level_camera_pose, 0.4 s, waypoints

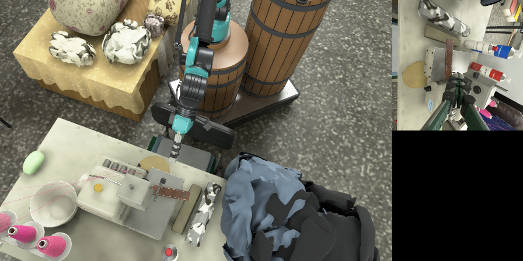R -44 989 357, -25 71 -66, -24 -71 -67, 0. Camera 1223, 3 91 42, 100 -3 0
R489747339475571434476429433000

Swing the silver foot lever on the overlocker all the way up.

R485751331475571434476429433000
